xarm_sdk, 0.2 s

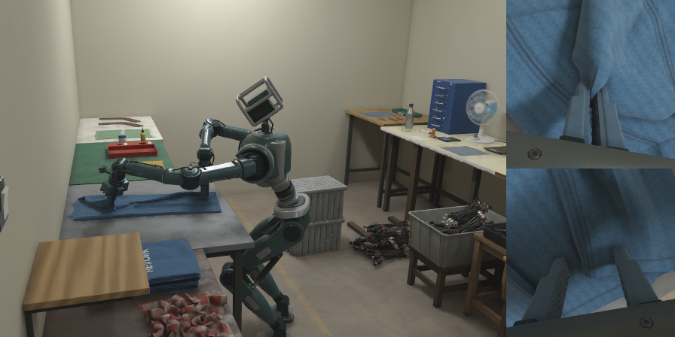R 293 162 825, 0 1 -100, -4 -100 -1, 45. L 667 396 848, 38 -21 -90, -52 -86 -1, 5. Base. Camera -256 2297 1639, 14 -95 -29, -99 -15 2
right.set_servo_cartesian([292.6, 162.4, 824.6, -179.3, 0.2, -2.4])
right.set_gripper_position(347)
left.set_servo_cartesian([667.1, 395.6, 847.7, -179.3, -25.6, -31.4])
left.set_gripper_position(37)
base.move(0.0, 0.0, 0.0)

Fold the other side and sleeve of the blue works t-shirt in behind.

right.set_servo_cartesian([292.6, 160.9, 818.6, -179.3, 0.2, -2.4])
left.set_servo_cartesian([667.0, 395.7, 847.7, -179.2, -25.6, -31.4])
left.set_gripper_position(17)
base.move(0.0, 0.1, 0.0)
